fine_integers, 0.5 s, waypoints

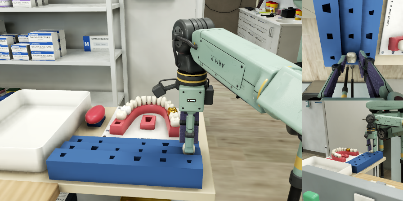R 509 -43 64, 0 0 -100, -27 -96 0, 33. Base. Camera 684 502 402, -14 -91 -38, -99 16 -1
50943,-4331,6351,31120,-4221,-32,3257,0,0,0

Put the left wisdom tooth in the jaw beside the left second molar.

50967,-4256,5408,31132,-4217,-22,1956,-12,5,-1
